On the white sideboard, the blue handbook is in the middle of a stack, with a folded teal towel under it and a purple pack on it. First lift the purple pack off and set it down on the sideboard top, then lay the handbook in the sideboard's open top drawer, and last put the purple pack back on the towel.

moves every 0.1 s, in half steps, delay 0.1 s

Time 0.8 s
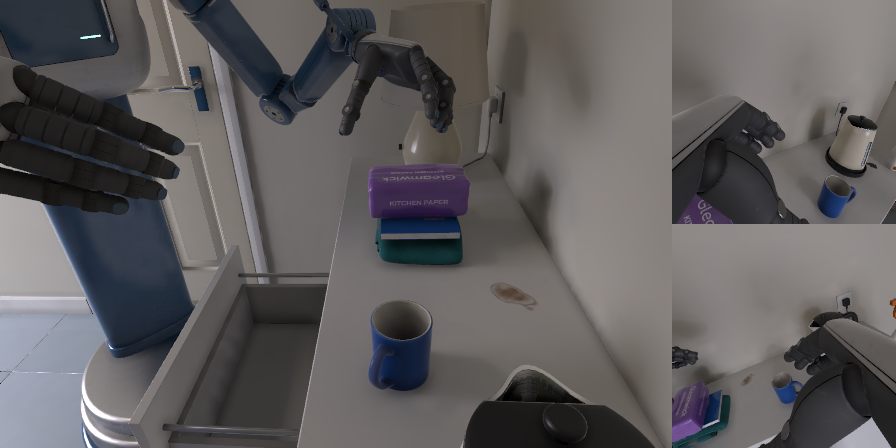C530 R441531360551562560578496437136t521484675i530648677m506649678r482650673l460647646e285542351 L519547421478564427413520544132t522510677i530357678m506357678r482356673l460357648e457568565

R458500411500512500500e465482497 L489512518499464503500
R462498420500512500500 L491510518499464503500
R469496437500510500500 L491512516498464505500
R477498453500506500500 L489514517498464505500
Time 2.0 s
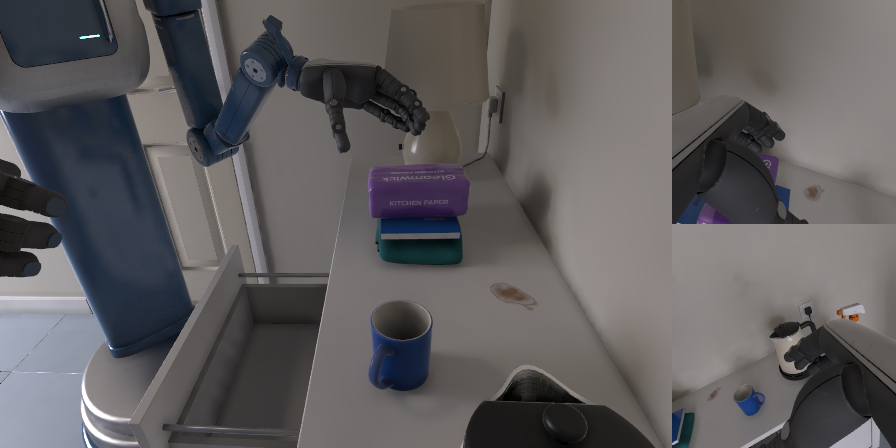C530 R430531332558562553570496429136t521484675i530648677m506649678r482650673l460647646e273536351 L517554432539559429409512461132t522510676i530357678m506357678r482356673l460357648e408587537

L495512515498464505500e490504459
L495510515498464505500e499502460
R499498504 L494512513498464505500e507504459
L496510512499464504500e514502461
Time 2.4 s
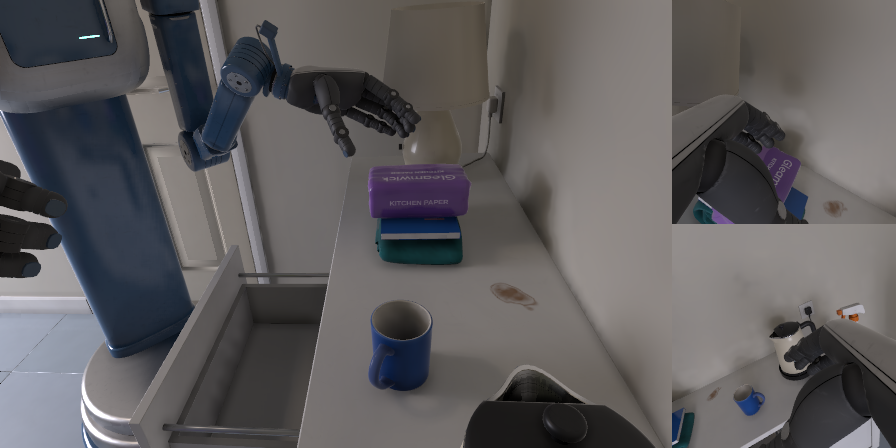C530 R430531332558562553570496429136t521484675i530648677m506649678r482650673l460647646e273536350 L517557435553559439420509440132t522510676i530357678m506357678r482356673l460357648e404588530

L496512512499464504500e522502459
L496510512498464505500e528502459
L496512512498464505500e532502457
L498510511498464505500e537500455
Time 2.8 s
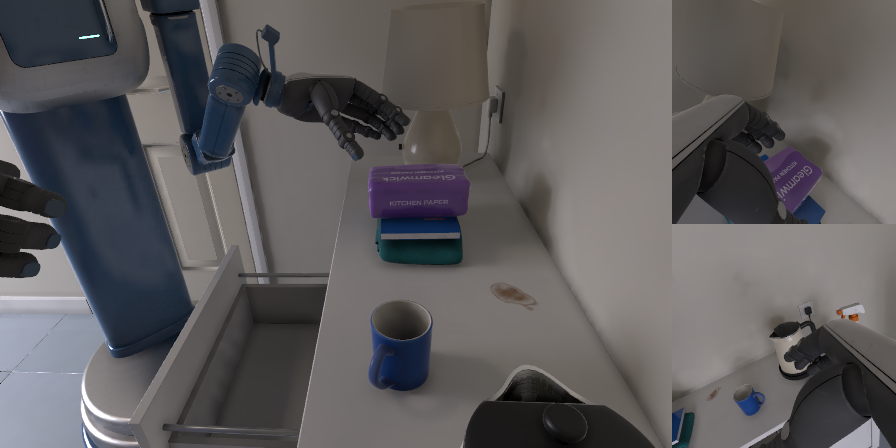C530 R430531332558562553570496429136t521484675i530648677m506649678r482650673l460647646e273536351 L516559439567559456442505419132t522510676i530357678m506357678r482356673l460357648e406588522

L498510513498464505500e528498448
L498510513498464505500e523496443
L498510511498466505500e519494445
L499508509498470505500e525494451
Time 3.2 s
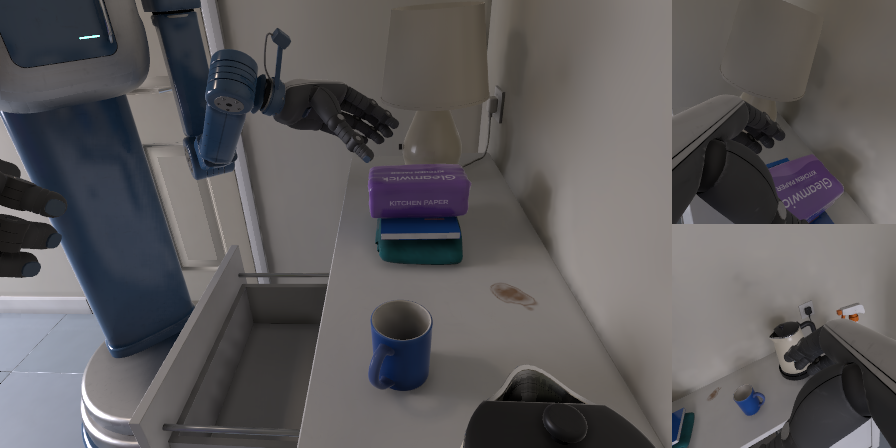C530 R430531332558562553570496429136t521484675i530648677m506649678r482650673l460647646e273536350 L516562442576560473465502406132t522510676i530357678m506357678r482356673l460357648e411588513

L498506507499476504500e525494462
L500504506499482503500
L502502506499488503500
L499502504
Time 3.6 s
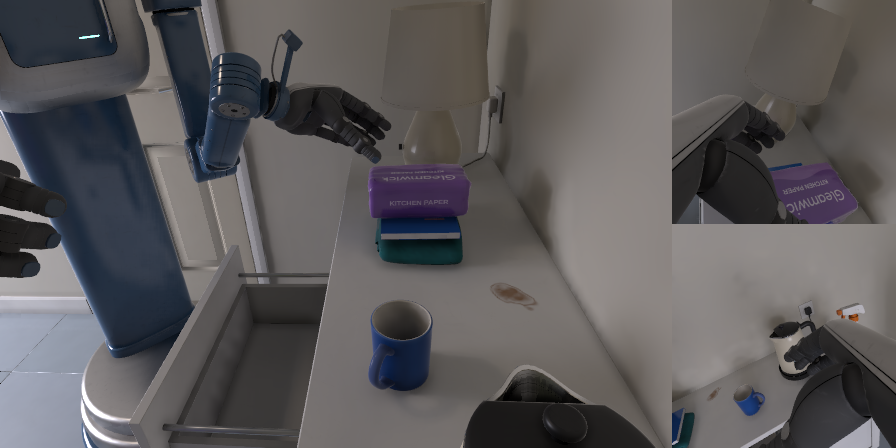C530 R430531332558562553570496429136t521484675i530648677m506649678r482650673l460647646e273536351 L516563444578561485481500402132t522510676i530357678m506357678r482356673l460357648e415587506

hold
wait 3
L501498504
R502496506 L502498506
L502498506
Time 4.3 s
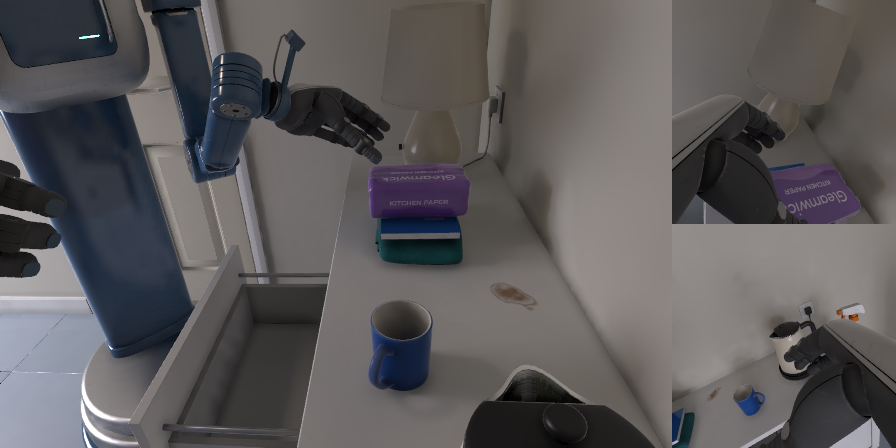C530 R430531332558562553570496429136t521484675i530648677m506649678r482650673l460647646e273536351 L516563444578562486482500402132t522510676i530357678m506357678r482356673l460357648e414587504

R500496506
hold
hold
L510518503t500497500i500502500m500502500r500502500l500502501
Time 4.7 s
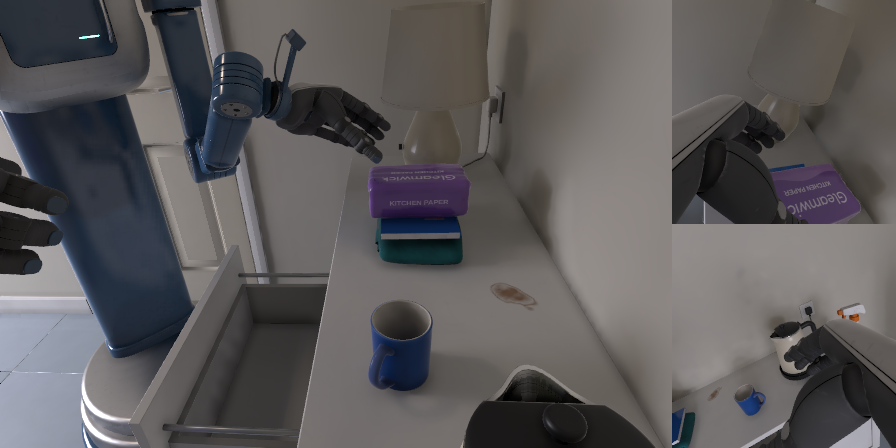C530 R430531333558562553570496429136t521484675i530648677m506649678r482650673l460647646e273536351 L516563445578562486482500402132t522510676i530357678m506357678r482356673l460357648e415587504

L520540502t500498500i500501500m500501500r500505500l500504502
L530560502t500494501i500503501m500502500r500504500e505502515
L534572501t500499500i500501500r500501500l500499499e508502516
L534570501t500498500r500501500l501500500e506502513
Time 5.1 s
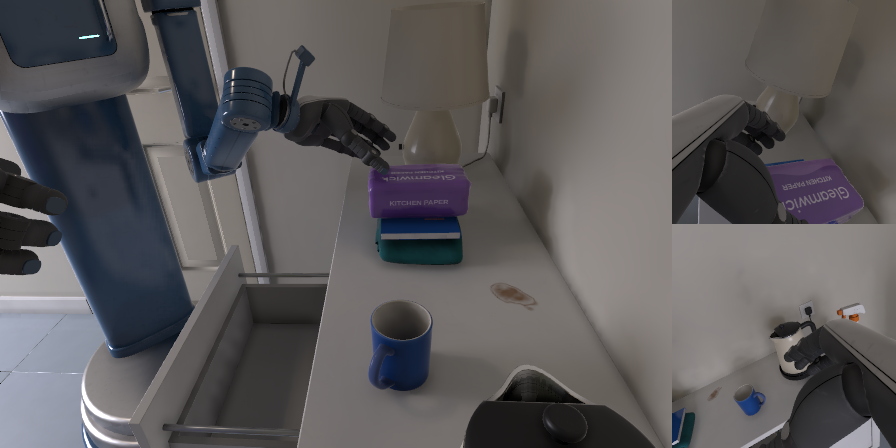C530 R430531333558562553570496429136t521484675i530648677m506649678r482650673l460647646e273536351 L520571444578562486483500402127t522507677i530358678m506358678r482360673l460360650e414587506

L528560501t500493501i500503500m500502500e506500506
L522544501t499500500i500501500l500496498e508500504
L515532501t500499500m500501500l500498499e506500500
L508516504t500504499i500500499m500501500l500502501e505500496
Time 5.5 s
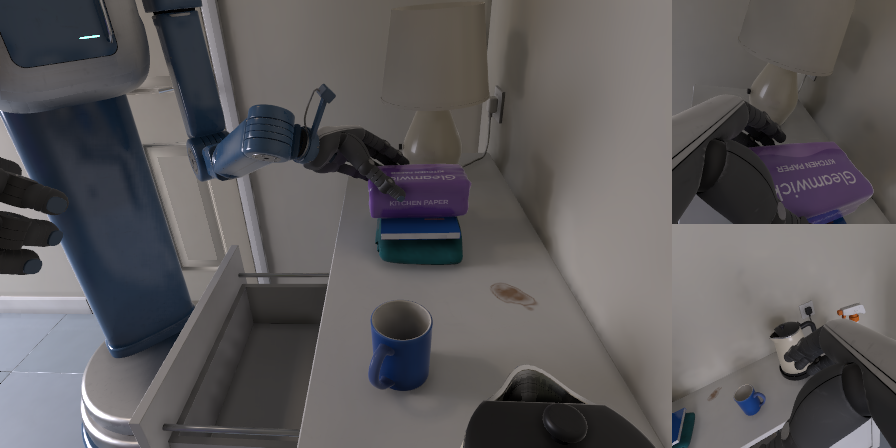C530 R430531333558562553570496429136t521484675i530648677m506649678r482650673l460647646e273536350 L526584444578561487483500401120t522502677i530361678m506360678r482361673l461359649e415588509

Le502498495
hold
hold
hold
